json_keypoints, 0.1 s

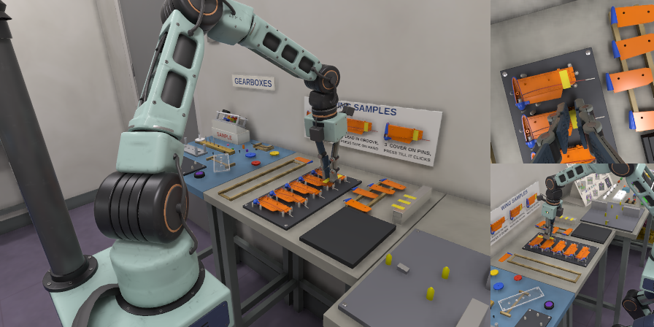R 586 42 40, 18 0 -98, 1 -100 0, 12. Base. Camera -116 -423 423, 59 71 -38, 75 -66 -7
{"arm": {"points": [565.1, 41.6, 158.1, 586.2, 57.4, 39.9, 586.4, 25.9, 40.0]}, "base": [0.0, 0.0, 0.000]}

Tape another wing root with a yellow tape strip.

{"arm": {"points": [565.1, 41.5, 153.1, 586.2, 56.1, 35.0, 586.4, 27.1, 34.9]}}
